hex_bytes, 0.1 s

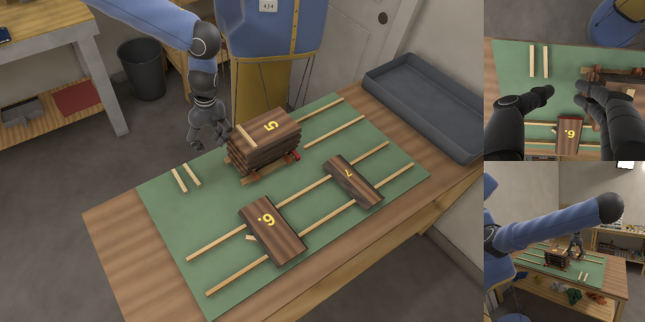R -94 844 706, 0 100 1, 83 -1 55, 35, tips 0 -30 176, 15 28 178, -15 28 178. Base. Camera 1032, 1 80 60, 100 -1 0

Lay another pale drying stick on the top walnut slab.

8367579188027FD7F5C36800800800800800800800800800800800800
